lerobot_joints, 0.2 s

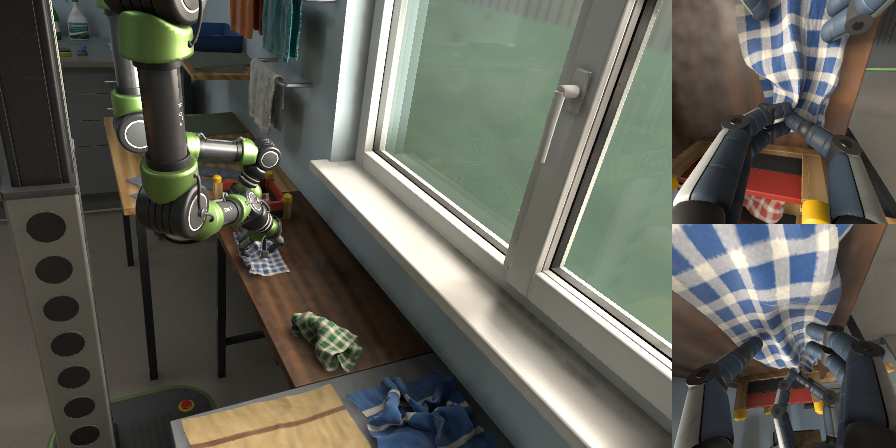R joints -50 -3 74 -38 -33 -84, 370 136 21, 5 51 -86, -99 15 4, 47, tips 0 -33 146, 12 32 147, -12 31 147. L joints 2 -6 86 -4 -111 -8, 377 234 38, 16 -2 -99, -98 9 -16, 0, tips 0 10 143, 12 0 145, -12 1 144. Torso joints 779. Base. Camera -38 -1076 822, 41 77 -48, 90 -42 10
{"right_j1.pos": -50.4, "right_j2.pos": -3.0, "right_j3.pos": 73.7, "right_j4.pos": -37.6, "right_j5.pos": -32.7, "right_j6.pos": -83.9, "right_grip.pos": 37, "right_thumb_x.pos": 0.0, "right_thumb_y.pos": -32.7, "right_thumb_z.pos": 145.6, "right_index_x.pos": 11.5, "right_index_y.pos": 31.8, "right_index_z.pos": 146.5, "right_middle_x.pos": -11.5, "right_middle_y.pos": 31.4, "right_middle_z.pos": 146.7, "left_j1.pos": 1.8, "left_j2.pos": -5.8, "left_j3.pos": 86.2, "left_j4.pos": -3.7, "left_j5.pos": -111.0, "left_j6.pos": -7.7, "left_grip.pos": 0, "left_thumb_x.pos": 0.0, "left_thumb_y.pos": 9.7, "left_thumb_z.pos": 142.8, "left_index_x.pos": 11.5, "left_index_y.pos": 0.2, "left_index_z.pos": 144.8, "left_middle_x.pos": -11.5, "left_middle_y.pos": 1.5, "left_middle_z.pos": 143.9, "t1.pos": 778.9, "forward.pos": 0.0, "left.pos": 0.0, "turn_left.pos": 0.0}

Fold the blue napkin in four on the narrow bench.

{"right_j1.pos": -50.6, "right_j2.pos": -3.0, "right_j3.pos": 73.0, "right_j4.pos": -39.2, "right_j5.pos": -32.3, "right_j6.pos": -82.8, "right_grip.pos": 37, "right_thumb_x.pos": 0.0, "right_thumb_y.pos": -32.8, "right_thumb_z.pos": 145.5, "right_index_x.pos": 11.5, "right_index_y.pos": 31.1, "right_index_z.pos": 147.4, "right_middle_x.pos": -11.5, "right_middle_y.pos": 31.5, "right_middle_z.pos": 146.6, "left_j1.pos": 2.7, "left_j2.pos": -2.3, "left_j3.pos": 79.6, "left_j4.pos": -4.0, "left_j5.pos": -112.3, "left_j6.pos": -7.0, "left_grip.pos": 0, "left_thumb_x.pos": 0.0, "left_thumb_y.pos": -14.9, "left_thumb_z.pos": 127.3, "left_index_x.pos": 11.5, "left_index_y.pos": 22.0, "left_index_z.pos": 132.0, "left_middle_x.pos": -11.5, "left_middle_y.pos": 19.5, "left_middle_z.pos": 132.7, "t1.pos": 778.5, "forward.pos": 0.1, "left.pos": -0.1, "turn_left.pos": 0.0}
